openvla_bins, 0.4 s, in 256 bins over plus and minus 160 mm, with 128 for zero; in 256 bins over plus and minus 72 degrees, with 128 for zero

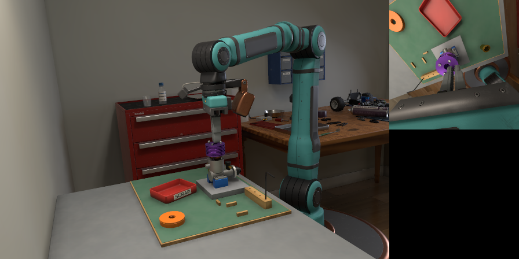R 62 23 927, 8 98 20, -16 -19 97, 5. Camera 372, -8 -98 -20

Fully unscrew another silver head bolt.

128 128 128 129 144 131 47
